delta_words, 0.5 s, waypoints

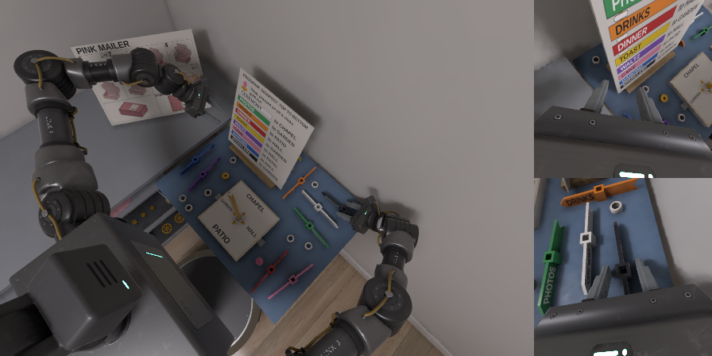R 312 941 262, -51 71 49, 69 0 73, 44. L -168 787 579, 64 77 -7, -10 0 -99, 50. Base. Camera 961, 2 92 38, 100 -2 0

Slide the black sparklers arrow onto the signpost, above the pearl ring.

R down 4 tipaway 0 close 40 L right 0
